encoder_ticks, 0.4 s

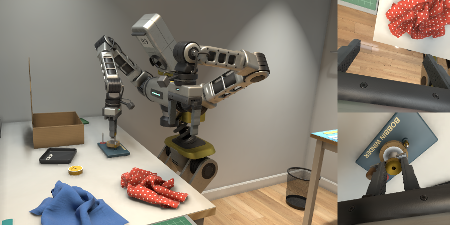R joints 134 9 -123 118 -54 54 119, 313 -14 84, 0 0 -100, 58 82 0, 25. L joints 25 126 -16 101 124 -96 0, 280 485 249, 0 0 -100, 0 -100 0, 110. Torso joints 319. Base. Camera 736 1173 477, -50 -84 -23, -86 50 5
3578,2145,647,3386,1432,2662,3401,25,2336,3480,1867,3194,3461,953,2044,110,319,0,0,2048

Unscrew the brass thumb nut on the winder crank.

3529,2175,693,3387,1375,2712,3106,0,2337,3480,1867,3194,3461,953,2044,110,319,0,0,2048
